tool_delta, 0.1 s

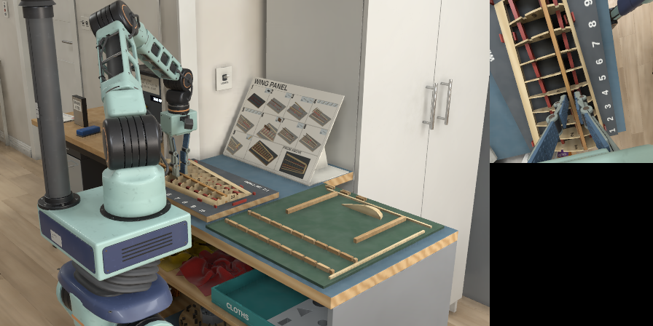R -202 637 1794, -2 100 3, -75 0 -66, 17. Base. Camera 701, 0 33 95, 100 1 0

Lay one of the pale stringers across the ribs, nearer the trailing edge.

R502499482 B500500500
